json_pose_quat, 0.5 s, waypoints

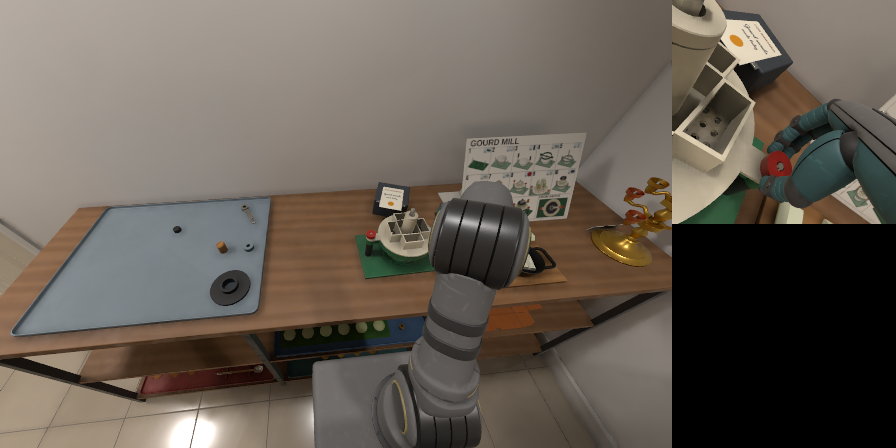R 487 -213 112, 0 1 -100, 99 -16 0, 19, tips 11 21 104, 20 51 105, 6 55 105. Base. Head -6 47. Camera 19 152 661, 68 -7 -73, -10 -99 0
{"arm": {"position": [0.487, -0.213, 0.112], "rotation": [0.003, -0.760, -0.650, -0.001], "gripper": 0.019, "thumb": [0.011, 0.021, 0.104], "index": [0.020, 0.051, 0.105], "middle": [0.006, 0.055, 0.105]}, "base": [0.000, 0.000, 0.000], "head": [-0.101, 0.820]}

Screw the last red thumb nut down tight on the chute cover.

{"arm": {"position": [0.486, -0.215, 0.112], "rotation": [0.001, -0.778, -0.629, 0.001], "gripper": 0.004, "thumb": [0.019, 0.041, 0.098], "index": [0.018, 0.043, 0.102], "middle": [0.004, 0.043, 0.101]}, "head": [-0.103, 0.820]}
